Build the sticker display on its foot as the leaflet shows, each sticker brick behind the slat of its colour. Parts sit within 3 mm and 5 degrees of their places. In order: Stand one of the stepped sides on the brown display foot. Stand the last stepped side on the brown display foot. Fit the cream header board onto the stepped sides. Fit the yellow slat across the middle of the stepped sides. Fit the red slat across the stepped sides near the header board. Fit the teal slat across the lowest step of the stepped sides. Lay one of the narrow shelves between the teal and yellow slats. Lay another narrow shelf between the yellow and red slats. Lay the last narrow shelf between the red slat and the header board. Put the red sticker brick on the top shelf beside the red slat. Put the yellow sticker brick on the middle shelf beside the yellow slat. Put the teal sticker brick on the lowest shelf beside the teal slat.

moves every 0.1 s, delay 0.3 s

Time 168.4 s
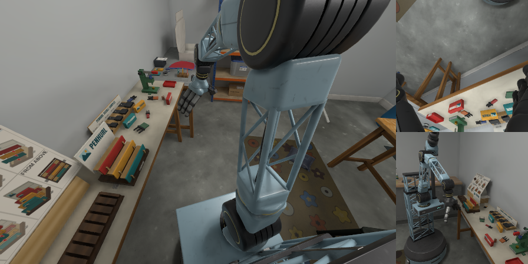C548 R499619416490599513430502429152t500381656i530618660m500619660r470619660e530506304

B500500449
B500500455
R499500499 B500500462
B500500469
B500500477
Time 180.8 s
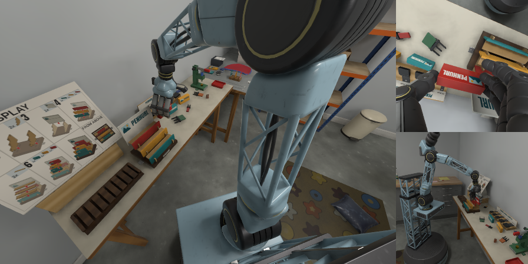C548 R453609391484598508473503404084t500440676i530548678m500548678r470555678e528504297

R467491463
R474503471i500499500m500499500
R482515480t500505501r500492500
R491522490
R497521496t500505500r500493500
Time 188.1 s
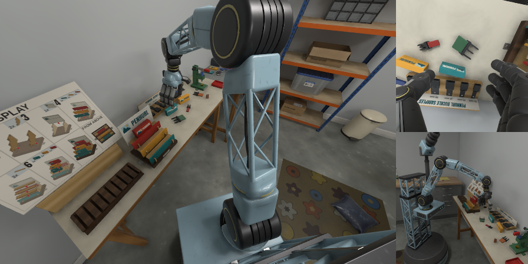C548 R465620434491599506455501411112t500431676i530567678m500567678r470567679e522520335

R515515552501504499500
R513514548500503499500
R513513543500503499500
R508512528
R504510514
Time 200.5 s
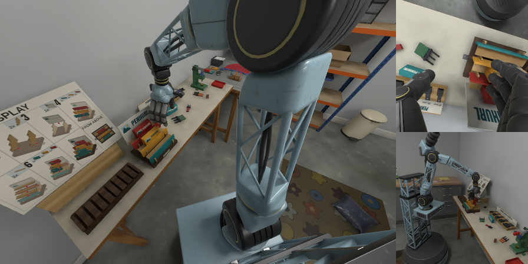C548 R458617396493600503466501406112t500431676i530566678m500567678r470567679e525508309

R497509554501503500500
R493511552501503500500e485523539
R492515547501503500500
R492522535
R494528523502501500500
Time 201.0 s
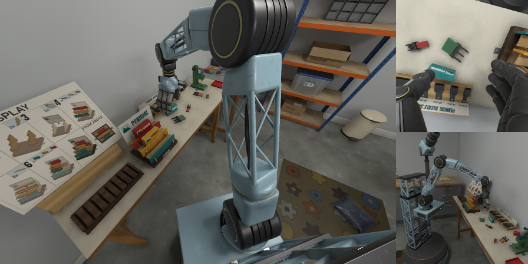C548 R459622426494600504460501408112t500431676i530566678m500567678r470567679e519519332

R496528511
R498523503
R500513500
hold
hold
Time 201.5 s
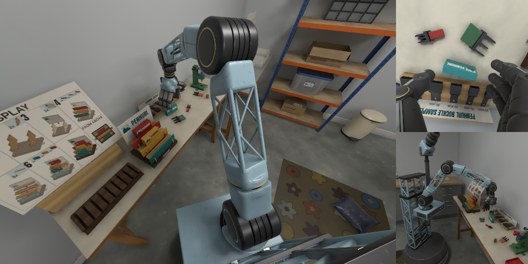C548 R456635440494600504458502409112t500431676i530566678m500567678r470567679e515527344

hold
R498504503499500501500
R496508507498500501500
R497507506
hold
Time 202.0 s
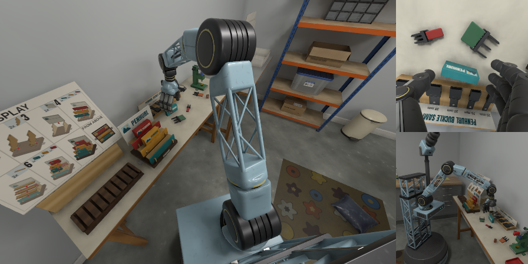C548 R456637440494600505458502409112t500431676i530566678m500567678r470567679e515528345

hold
hold
hold
hold
R500501500
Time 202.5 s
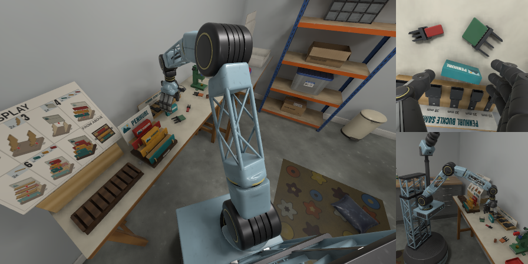C548 R455639442493600503458500409112t500431676i530566678m500567678r470567679e514530347

R500504500
R500505500
R500506500
R500506500
R500506499
R500505499
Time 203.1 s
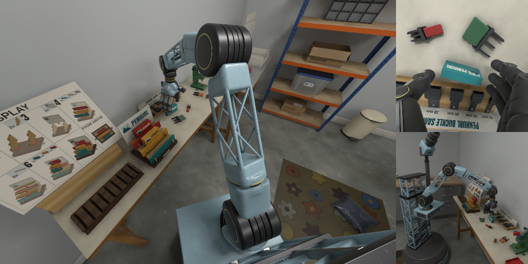C548 R455641442493600504458500409112t500431676i530566678m500567678r470567679e514530347

R500505500
R500506500
R500506500
R500505500
R500505500
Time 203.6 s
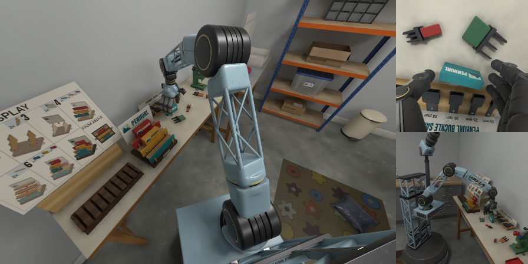C548 R455645442493600503458500409112t500431676i530566678m500567678r470567679e514531348

R500505500
R500503500
hold
hold
Rt500502500i500498500m500498500
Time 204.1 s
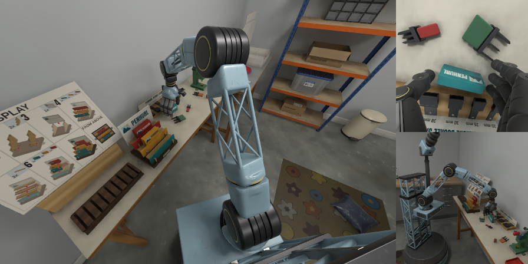C548 R455647442493600503458500409112t500431676i530566678m500567678r470567679e513532349

Rt500506500i500495500m500494500r500496500
Rt500509500i500492500m500491500r500492500
Rt500510500i500490500m500489500r500490500
Rt500508500i500496500m500495500r500489500
Rt500506500i500495500m500495500r500496500
Rt500494500i500500499m500499500r500501500
Rt500497500i500498500m500498500r500500499
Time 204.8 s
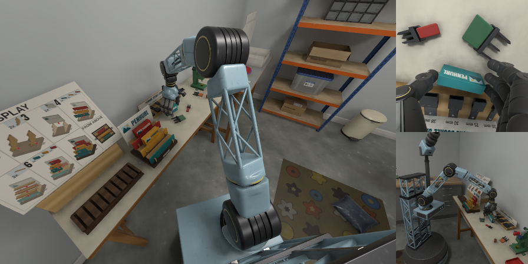C548 R455647442493600503458500409092t500440676i530557678m500556678r470558679e513532349

Rt500501500i500498500m500498500r500497500
Rt500508500i500494500m500494500r500493500
Rt500508500i500494500m500494500
Rt500508500i500494500m500494500r500493500
Ri500496500m500496500r500492500
Rt500507500i500497500m500496500r500491500
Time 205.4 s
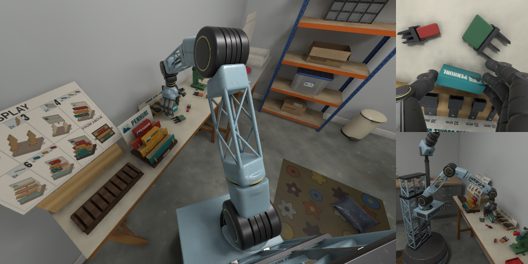C548 R455647442493600503458500409088t500440676i530553678m500552678r470556678e513532349

R500493500t500508500i500497500
R500478500t500507500
R502463496t500506500i500499500r500492500
R507455489t500504500i500501500m500501500
R513460478500499500500t500502500r500493500
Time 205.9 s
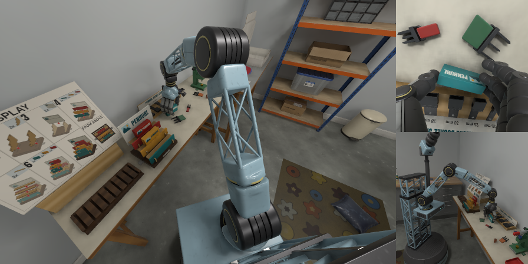C548 R455645442493600503458500409080t500442676i530547678m500546678r470556678e514531348

R521472465500498500500i500502500m500502500
R526484455500497500500t500501500r500494500
R527493450t500502500
R524497448500498500500t500504500r500493500
R520499446499497500500t500506500i500499500m500499500r500492500
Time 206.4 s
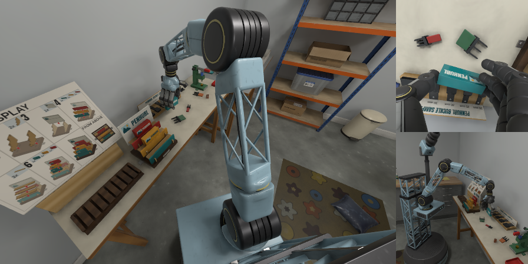C548 R462626430493600504459501409082t500441676i530548678m500547678r470556678e522518331

R516498444499497500500
R509498443499497500500
R504497442499497500500
R501497443500498500500
R497497444500498500500t500504500r500493500
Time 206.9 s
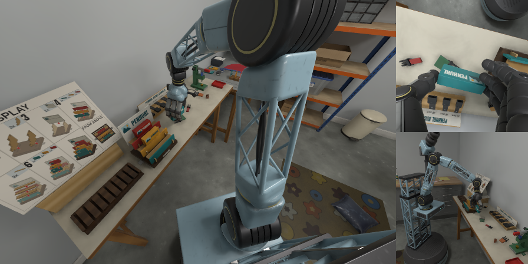C548 R472625401492600505464501407082t500441676i530548678m500547678r470556678e530506304

R491497445499497500500i500501500
R482497450499497500500m500501500
R470497458499497500500t500503500r500494500
R461497468
R462498478499498501500t500504500
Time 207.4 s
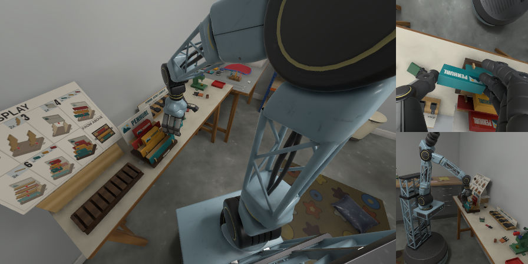C548 R470624370491599505468502405082t500441676i530548678m500547678r470556678e533502280

R471502485499498501500r500493500
R484509492t500505500i500499500m500499500
R494511498
R499507500
hold
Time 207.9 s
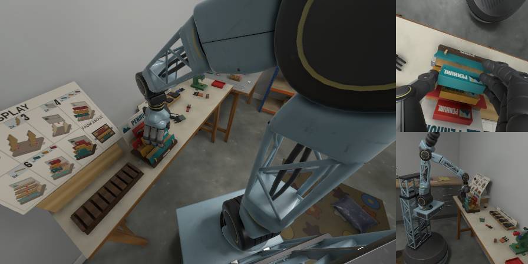C548 R453624357491599504472502404083t500441676i530548678m500547678r470556678e531502282

hold
R500499500
R500501500t500503500i500501500m500501500
R499504501499500499500r500494500
R499508501498500498500
R499510501
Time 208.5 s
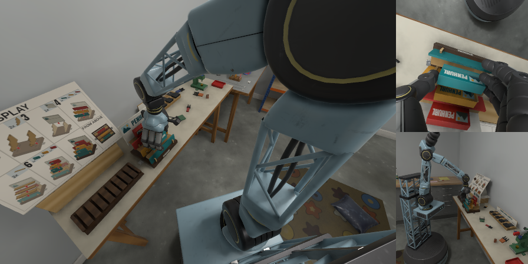C548 R452627356490599504472501404082t500441676i530547678m500547678r470556678e530502283

R500509500t500504500r500493500
R500507500t500505500m500499500
R500506500i500499500
R500505500
R501503500
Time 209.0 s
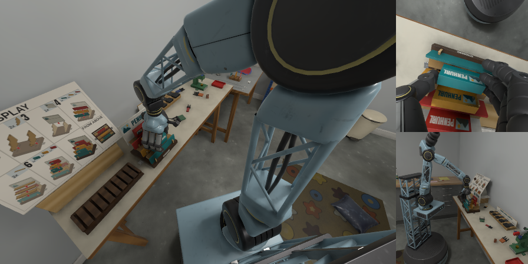C548 R452631357492600502472500404083t500441676i530548678m500547678r470556678e528503287

hold
R500500500
Rt500504500i500501500m500501500
hold
Rt500502500r500497500
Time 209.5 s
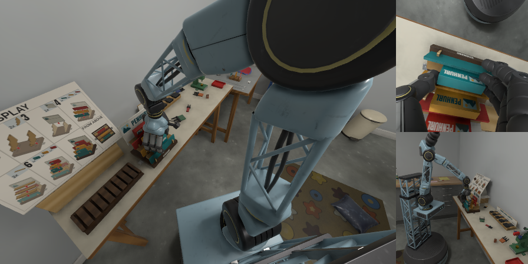C548 R452633357492600502472500404083t500441676i530548678m500547678r470557678e528503288

Rt500501500i500499500m500499500r500499500
Rt500499500i500501500m500501500r500501500
hold
Rt500498500i500502500m500502500r500501500
Ri500502500m500502500r500501500
Rt500495500i500505500m500505500r500505500
Rt500492500i500511500m500511500r500508500
Rt500490500i500516500m500517500r500510500
Rt500493500
Rt500497500r500503500
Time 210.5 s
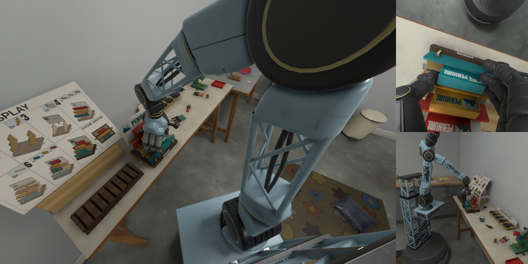C548 R452633357492600502472500404090t500437676i530551678m500551678r470560679e528503288

Rt500501500r500499500
hold
hold
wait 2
R501487500t500497500i500504500m500503500r500502500
R502473500t500495500i500505500m500505500r500503500
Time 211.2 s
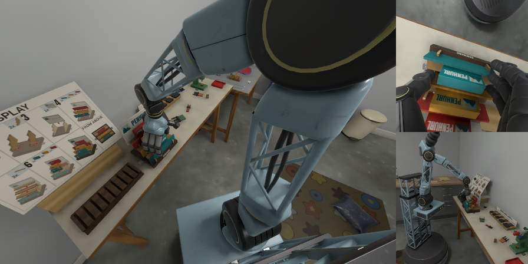C548 R452633357492600502472500404111t500432676i530566678m500566678r470567679e528503288

R506464496
R511461493
R517460490
R521464487
R519473489
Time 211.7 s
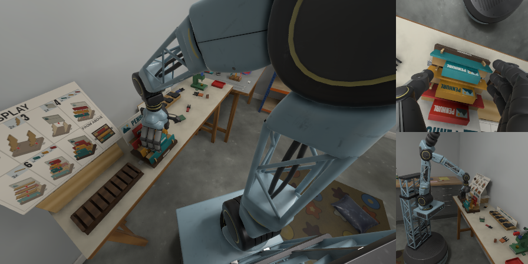C548 R455619355492600502472500404119t500428676i530570678m500570678r470570679e532501278

R513481493
R507491497
hold
hold
hold
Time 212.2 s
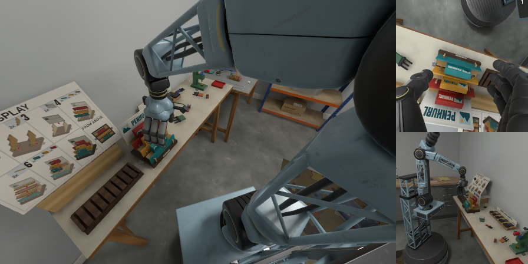C548 R462606350492600503472500404120t500427676i530570678m500570678r470570679e537501263

hold
hold
hold
hold
hold
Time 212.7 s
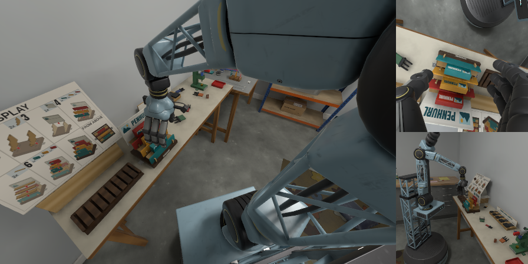C548 R463606350492600502472500404120t500427676i530570678m500570678r470570679e537501264

hold
hold
hold
hold
hold
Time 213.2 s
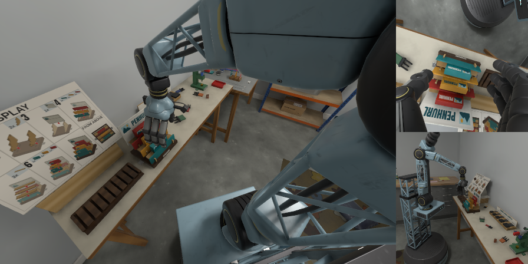C548 R463606350492600502472500404120t500427676i530570678m500570678r470570679e537501264

done
